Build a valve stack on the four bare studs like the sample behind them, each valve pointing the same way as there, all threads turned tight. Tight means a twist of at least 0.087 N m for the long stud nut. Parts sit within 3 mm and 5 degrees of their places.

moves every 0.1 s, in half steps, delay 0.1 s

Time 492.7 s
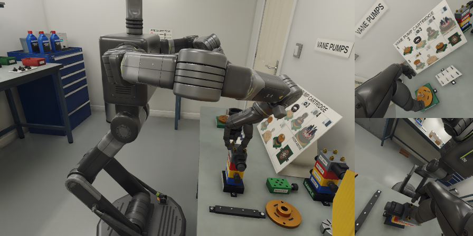C524 R554589392500600500404500528008t515530624i515563625m506543574r490540566l479539559e516523350 L570570505500600500401500511073t515497625i523410626m506409626r490460566l478461559e526528585

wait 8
R498500500498496500500t501504500i501495500
R500502500498492501500
R500500500500490502500t500504500i500495500
R500500500500490500500t500504500i500495500
R498498500i500499500
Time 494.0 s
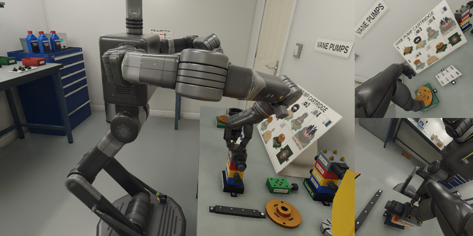C524 R554589392500600500403500523001t515535624i516558626m506543574r490540566l479539559e517523351 L570570506500600500401500511073t515497625i523410626m506409626r490460566l478461559e526528585

Rt500504500
Rt501510497i502487496m500500499r500500499
Rt502521492i504476490m500500497r500500497l500500497
Rt503529486i506468483
Rm500500497r500500497l501500497
Rt503529486i505468483m500500497r500500497l501501498
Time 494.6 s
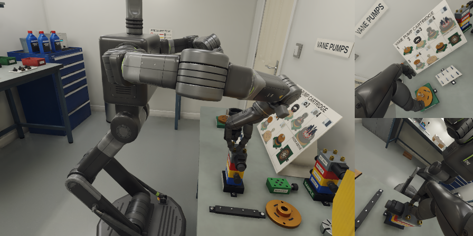C524 R554589392500600500403500522000t516537624i517556626m506544571r490540563l479539556e517523351 L570570506500600500401500511073t515497625i523410626m506409626r490460566l478461559e526528585

R498498500500498500500m500500497l501501498
Rm500500497r500500497l500500498
R498498500m500500497l500500498
R498498500500502500500m500500497r500501497l500500498
R498498500500508500500
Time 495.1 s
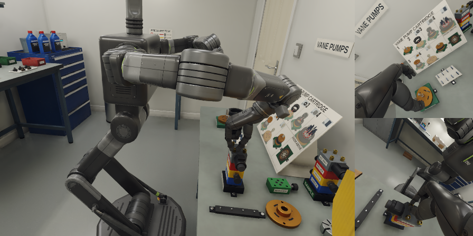C524 R554589392500600500402500522000t516537624i516556626m506544566r490540559l479540553e517523352 L570570506500600500401500511073t515497625i523410626m506409626r490460566l478461559e526528585

R498498500500512500500m500500497r500501498l500501498
R498498500500514498500
R498498500500514498500
R498498500500514500500i506469484m500501499r500501499l500501499
R498498500500514500500
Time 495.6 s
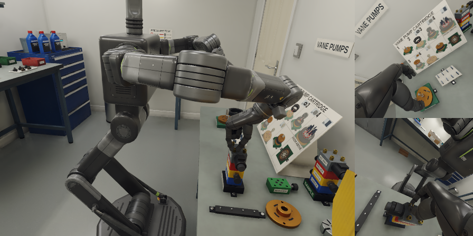C524 R554589392500600500405500532000t515537624i516556626m507544563r490541557l478541551e515523350 L570570505500600500401500511073t515497625i523410626m506409626r490460566l478461559e526528585

R498498500500514500500
R498498500500514498500r499501499
R498498500500514500500
R498498500500514500500
R500498502500514500500
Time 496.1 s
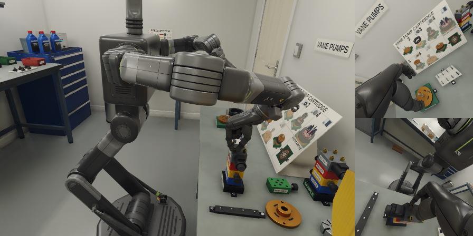C524 R554589391499600500410500543000t513537624i516556626m507545563r489542556l478542551e514524349 L570570505500600500401500511073t515497625i523410626m506409626r490460566l478461559e526528585

R500498502500512498500
Rt507529486r500501500
hold
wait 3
R498498500498502500500
R498498500498504500500e500492500
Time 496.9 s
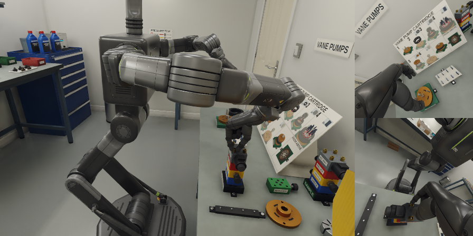C524 R554589391500600500412500548000t513537624i517556626m507545563r490543556l478542551e513524348 L570570505500600500401500511073t515497625i523410626m506409626r490460566l478461559e526528585

hold
Rt508529486
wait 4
Rt509530485i506470484
R500500500
hold
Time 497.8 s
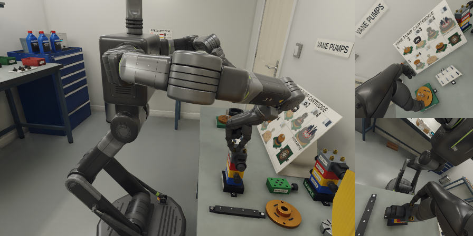C524 R554589391500600499413500549000t514537624i516556626m507545563r490543556l478542551e513523348 L570570505500600500401500511073t515497625i523410626m506409626r490460566l478461559e526528585

hold
R500500500500506500500
R500500500500510500500
R500498500500514500500
R500498500500514498500
R500500500500516498500
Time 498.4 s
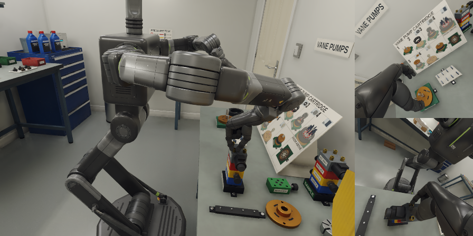C524 R554589391500600499416500554000t514538624i516556626m507545563r490543556l478542551e512523347 L570570505500600500401500511073t515497625i523410626m506409626r490460566l478461559e526528585

R500500500500514498500t510529486
R500498500500510500500
hold
hold
hold
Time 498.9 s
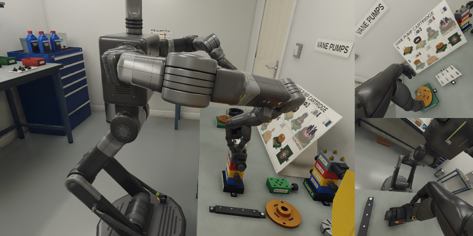C524 R554589391500600499421500561000t513538624i516556626m507545563r490543556l478542551e510524346 L570569505500600500401500511073t515497625i523410626m506409626r490460566l478461559e526528585

hold
R500500500500506498500t512530486i506470485
R500500500500510498500
R500500500500514500500
R500500500500512500500
R500500500500510500500
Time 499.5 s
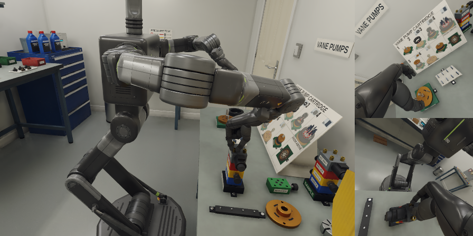C524 R554589391500600499425500566000t513537624i516555626m507545563r490543556l478542551e509524345 L570569505500600500401500511073t515497625i523410626m506409626r490460566l478461559e526528585

hold
hold
hold
Rt513530485
hold
hold
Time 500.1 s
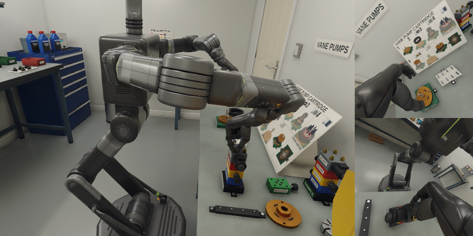C524 R554589391500600500427500568000t513537624i516555626m507545563r490543556l478542551e509524345 L570569505500600500401500511073t515497625i523410626m506409626r490460566l478461559e526528585

R500500500500506500500
R500500500500510500500
R500500500500510498500
hold
Rt514530485i506471485
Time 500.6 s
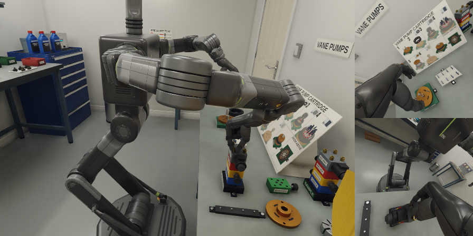C524 R554589391500600500430500571000t514537624i516555626m507545563r490543556l478542551e508524344 L570569505500600500401500511073t515497625i523410626m506409626r490460566l478461559e526528585

hold
hold
Rt506516494i503484494
Rt499500500i501500500
R500500500498498500500t499499500i500501500
R500500500498496500500t500499500i499501500
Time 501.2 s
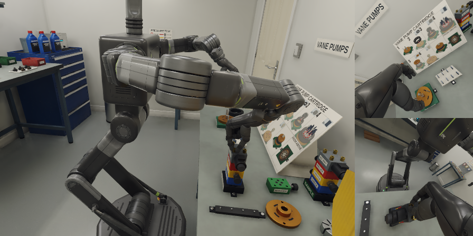C524 R554589391500600500430500572000t515536624i517557626m507545563r490543556l478542551e508524344 L570569506500600500401500511073t515497625i523410626m506409626r490460566l478461559e526528585

R500498500500490500500t501498500i499501500
R498498500500482500500t501498500i500502500e514492510
R498498501500474500500t500495500i499506499m500498503r500498503l501498503
R500496502500470500500t500497500i499506498m500497505r500497504l500499503
R500496502500468500500i499504499m500499507r500498507l501498506
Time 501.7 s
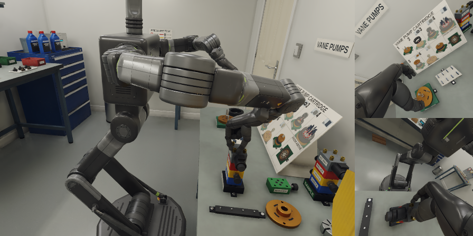C524 R554589391500600499421501561006t515532624i516561626m507543565r490542558l478541552e511523346 L570569505500600500401500511073t515497625i523410626m506409626r490460566l478461559e526528585

R498498500500468500500i499501500l500499503
R498500500500474500500m500500503r500499503
R498500500500480500500i500498500m500500502r500500502l500500502
Rm500500502r500500502
Rm500500502
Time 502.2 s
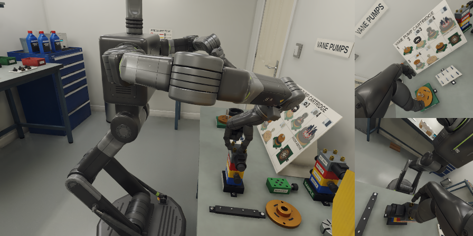C524 R554589391500600500410500543007t515531624i515564625m507542571r490540564l478540557e514524349 L570570505500600500401500511073t515497625i523410626m506409626r490460566l478461559e526528585

Rm500500502r500500502l501500502
Rm499501502
hold
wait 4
R496498501500504500500t500504500i500496500
R496496501501508502500
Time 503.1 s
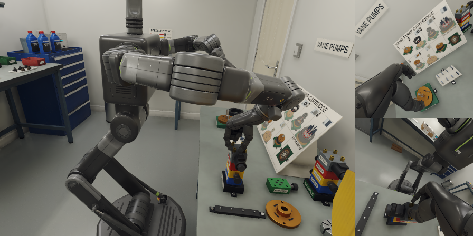C524 R554589391500600500410500543007t515531624i515563625m506543574r490540566l479539559e514524349 L570570505500600500401500511073t515497625i523410626m506409626r490460566l478461559e526528585

R496496501501512502500t500504500i500495500
R498496500500512500500t500504500i501495500
R498498500t500500501i501495500
R498498500500504500500t500501500i500499500
Rt501512496i502488495m500500499r500500498l500500499
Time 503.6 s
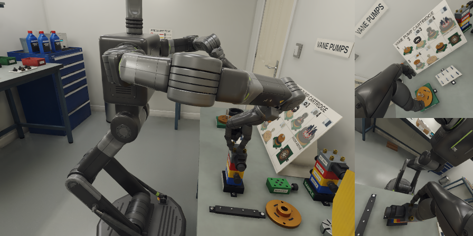C524 R554589392500600500413500549001t515534625i516557626m506543574r490540566l479540559e513524348 L570570505500600500401500511073t515497625i523410626m506409626r490460566l478461559e526528585

Rt503524490i504478489m501500497r500500497l500500497
Rt504530486i506471485
Rm500500497r500500497l501501497
Rm500500497r500500497
Rm500500497l501501498
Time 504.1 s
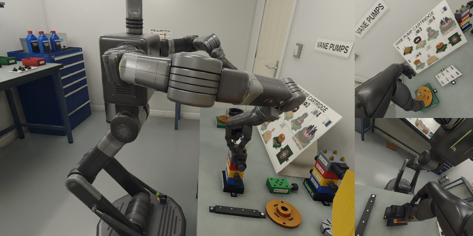C524 R554589391499600500413499550000t515537624i516556625m506544570r490540562l479540555e513524348 L571570505500600500401500511073t515497625i523410626m506409626r490460566l478461559e526528585

Rm500500497r500500497l500500498
R496498501500502498500
R496498501500508498500i506471485m500500497r500501497l500500498
R496498499500512500500
R498498500500514500500e497494497
